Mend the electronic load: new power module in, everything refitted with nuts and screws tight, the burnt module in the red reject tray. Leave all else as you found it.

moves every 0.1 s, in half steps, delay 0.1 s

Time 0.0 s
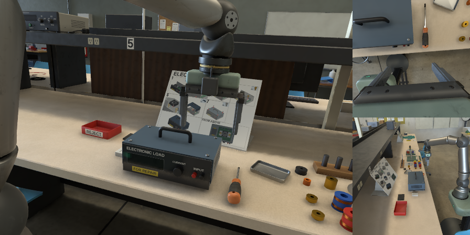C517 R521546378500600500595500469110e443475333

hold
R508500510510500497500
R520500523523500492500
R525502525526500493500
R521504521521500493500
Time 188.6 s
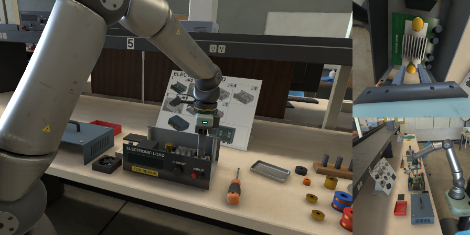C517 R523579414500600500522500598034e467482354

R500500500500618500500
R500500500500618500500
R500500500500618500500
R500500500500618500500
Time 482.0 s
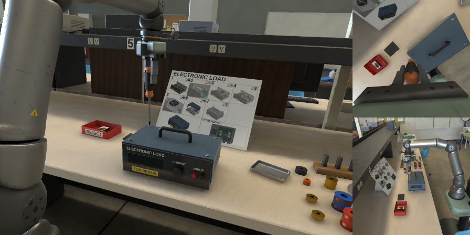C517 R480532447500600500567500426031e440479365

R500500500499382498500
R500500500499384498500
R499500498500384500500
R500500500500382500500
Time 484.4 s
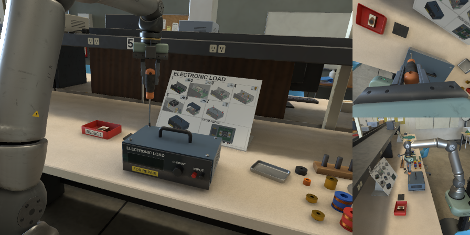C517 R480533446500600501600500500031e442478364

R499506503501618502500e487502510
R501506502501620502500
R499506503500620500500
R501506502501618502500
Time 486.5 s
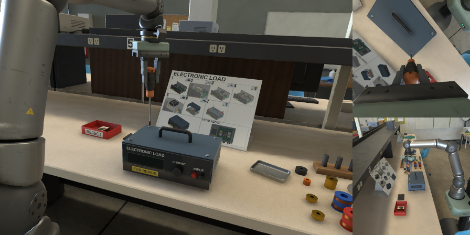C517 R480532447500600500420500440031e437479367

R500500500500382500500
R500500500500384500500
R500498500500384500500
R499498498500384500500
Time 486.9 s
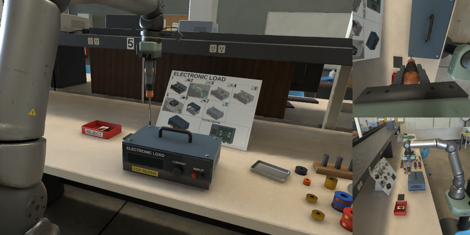C517 R480532447500600500496500400031e439479366

R499500498500384500500
R500500500499384498500
R498500501499382498500
R498500501500382500500
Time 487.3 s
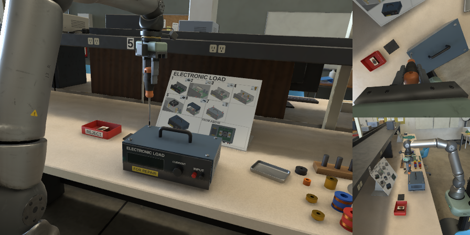C517 R480532447500600500575500434031e441479365

R500500500500384500500
R502500499500384500500
R499500498500382500500
R499500498500384500500
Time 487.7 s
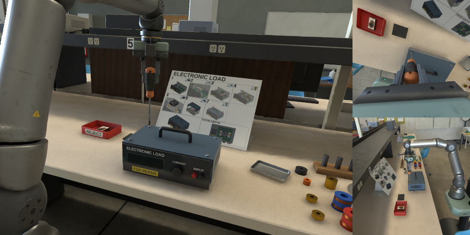C517 R480532447500600500599500517031e442479364

R500500500499384498500
R502500499501384497500
R502500499500382500500
R500498500500382500500
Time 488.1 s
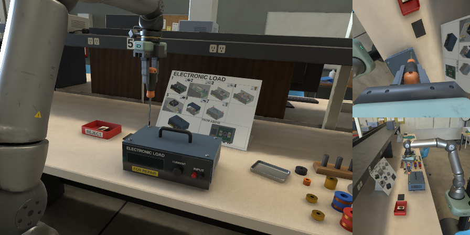C517 R480532446501600500549500587031e443478363

R501500502500384500500
R502500499500392500500
R502508499500432500500
R500514500500484500500
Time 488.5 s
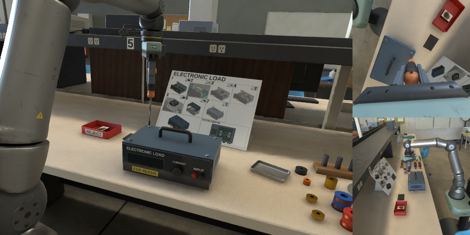C517 R480532446500600500465500594031e445479363

R498510501500546500500
R497508499500594500500
R500506500498614501500
R500506500499618503500
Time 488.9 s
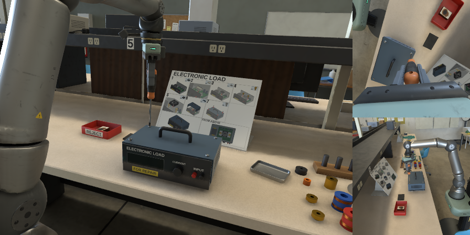C517 R480533446501600501490499600031e444478363

R498506501499618503500
R498506501500618500500
R498506501498620501500
R499506503499620503500
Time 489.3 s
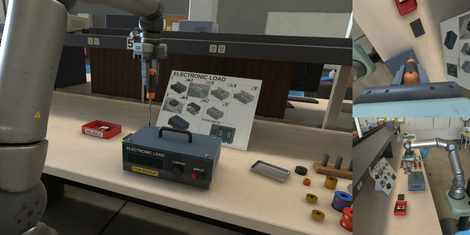C517 R480533446501600501571499571031e443478363

R499506503501618502500
R498506501501618502500
R501506502501618502500
R499506503501618502500
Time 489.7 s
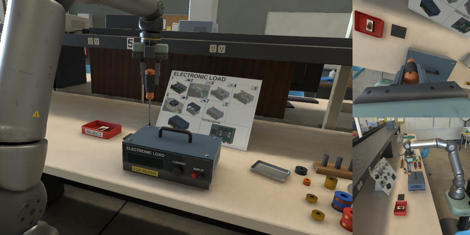C517 R480533446500600500599500489031e442479364

R499506503500620500500
R499506503500620500500e485500506
R501506502501618502500
R501506502502618499500
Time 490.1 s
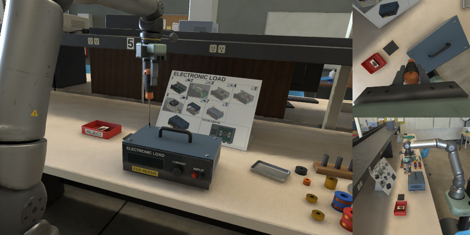C517 R480534447500600500554500416031e440479366

R501506502502618499500
R501506502500620500500
R503506501500620500500
R502506499502618499500
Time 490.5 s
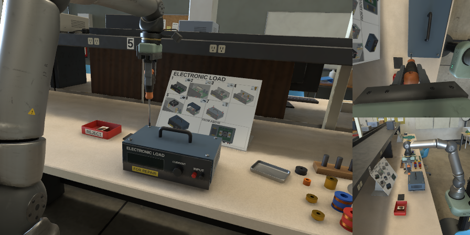C517 R480534447500600500469500405031e438479367

R502506499502618499500
R501506502500612500500
R501506502500570500500
R500506500499526498500
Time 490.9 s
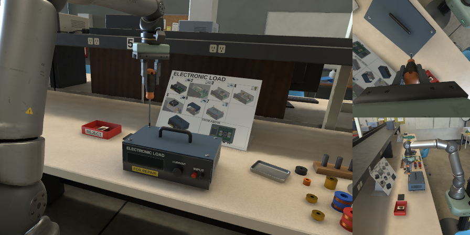C517 R480534447499600501408500462031e437479367

hold
hold
R503498501
R503492501500492500500
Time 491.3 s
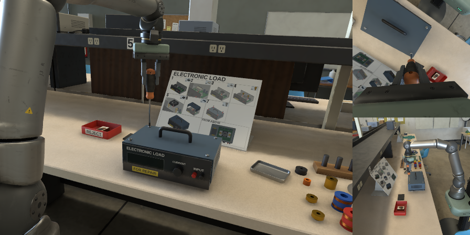C517 R480534447500600501404500472031e436479367

R500490500500450500500
R500494500501406497500
R498498501499388498500
R500500500500384500500
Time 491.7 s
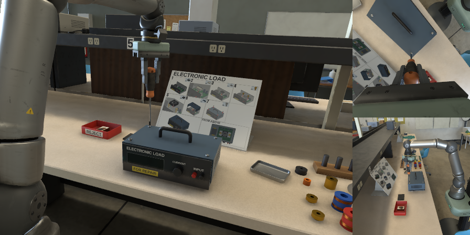C517 R480532447500600501421501439031e437479367

R500500500500384500500
R500500500500384500500
R498500501500384500500
R500498500500384500500
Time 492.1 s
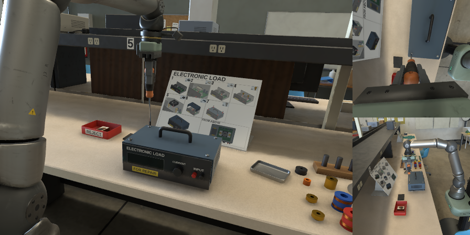C517 R480532447500600501497501400031e439479366

R499498498499384498500
R499500498499384498500
R500500500500384500500
R500500500500382500500
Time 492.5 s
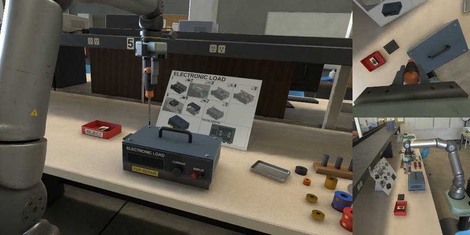C517 R480532447500600500575500434031e441478365

R499500498500382500500
R499500498499384498500
R500500500499384498500
R500500500500382500500
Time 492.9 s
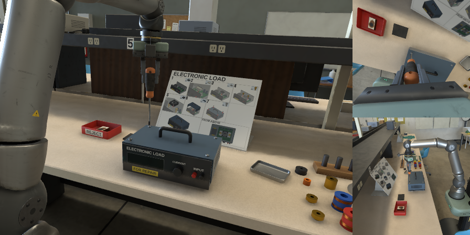C517 R480532446500600500599500517031e442478364

R502500499500384500500
R502500499500384500500
R500500500500382500500
R500500500500382500500
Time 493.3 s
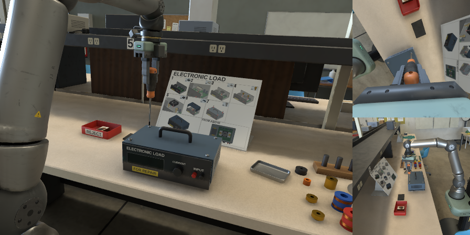C517 R480532446500600500549500587031e444478363

R500500500502384499500
R500500500502392499500
R502506499500432500500
R500514500
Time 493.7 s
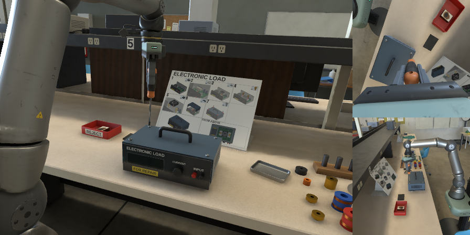C517 R480532446500600501465499594031e445478363

R500512500
hold
hold
R500508500498546501500
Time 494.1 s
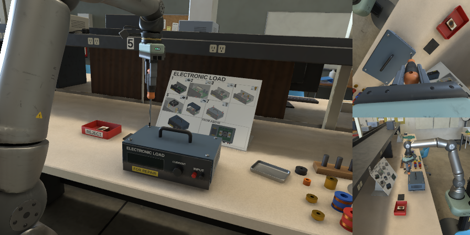C517 R480533446500600501456499590031e445478362

R500508500498590501500
R498508501498606501500
R498506501498608501500
R500506500498610501500
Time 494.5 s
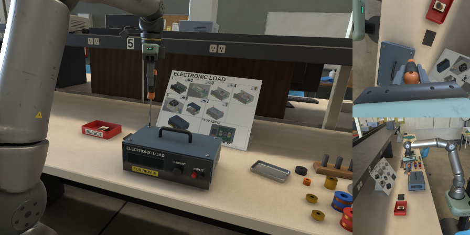C517 R480534446500600501507499600031e444478363

R500506500499610503500
R498506501501610502500
R498506501500608500500
R499506503498608501500
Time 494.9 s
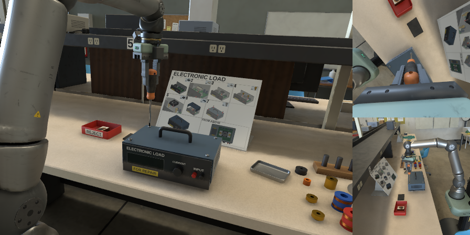C517 R480534446500600501578499563031e443478363

R499506503501610502500
R498506501501612502500
R499506503501612502500
R501506502501612502500
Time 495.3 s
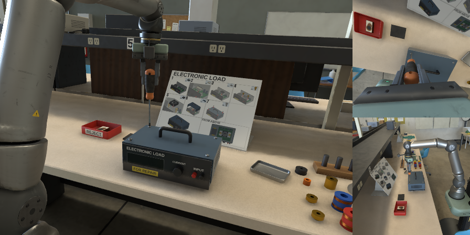C517 R480534446501600500599499488031e442478364

R501506502501608502500e488502507
R500500500500496500500
hold
hold
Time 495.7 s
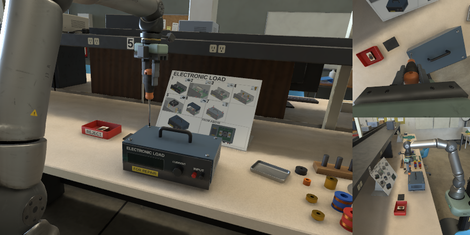C517 R480534447501600500584499446031e440479365

hold
hold
R501500502500512500500
R503498501501520502500
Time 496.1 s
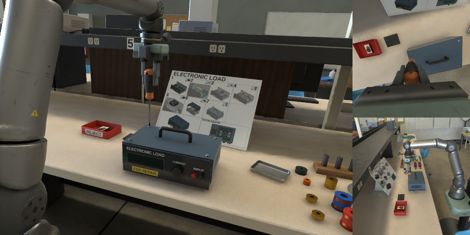C517 R480534447500600500588500452031e441479365

R502494499500514500500
R500490500
R498492501
hold
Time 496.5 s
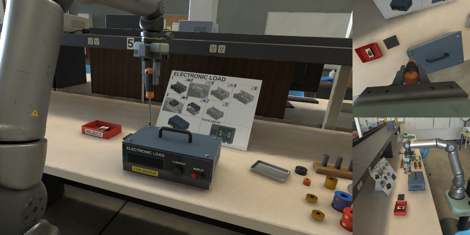C517 R480532447500600500582500443031e441479365

hold
R500482496501492502500
R497468490501476502500
R494472476500440500500
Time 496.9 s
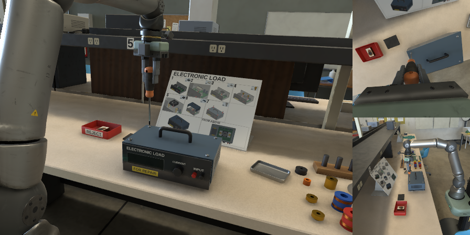C517 R480531446500600500584500445031e441479365

R489486465500408500500
R488492458500396500500
R487492459500394500500
R486492462500392500500
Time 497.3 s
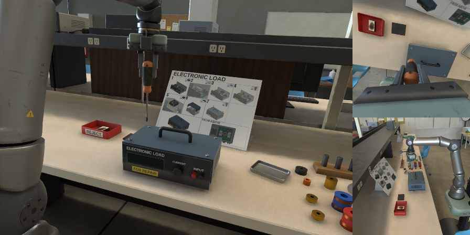C517 R478527439500600500600500503031e440476358

R488492461500392500500
R487494459499392498500
R487496459499390498500
R487496459500390500500
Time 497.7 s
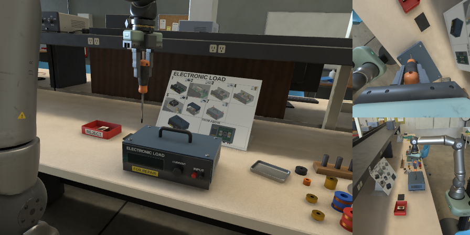C517 R475525431500600500566500575031e437474349

R488498461500392500500
R487500459500392500500
R487500459500394500500
R488498461498398501500
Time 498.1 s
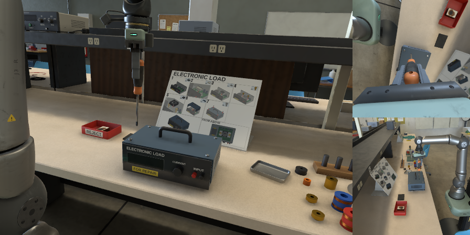C517 R472525422500600500489500599031e434473340

R490498466498406501500
R493500474500430500500
R495500482500456500500
R496500493500478500500
